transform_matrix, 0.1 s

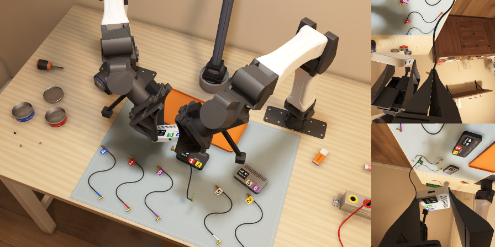R 376 -46 201, 13 76 -64, -93 -12 -34, 57. L 435 42 250, 25 -76 -60, 96 9 28, 3. Camera 889 215 1070, -53 -19 -82, -35 94 1
right matrix: 0.335 -0.933 0.133 0.376 -0.640 -0.121 0.758 -0.046 -0.691 -0.339 -0.638 0.201; gripper: 0.057
left matrix: 0.157 0.957 0.245 0.435 0.646 0.088 -0.758 0.042 -0.747 0.278 -0.604 0.250; gripper: 0.003

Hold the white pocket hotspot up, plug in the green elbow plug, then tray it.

right gripper: 0.047
left matrix: 0.160 0.956 0.246 0.434 0.644 0.087 -0.760 0.042 -0.748 0.280 -0.602 0.248; gripper: 0.000
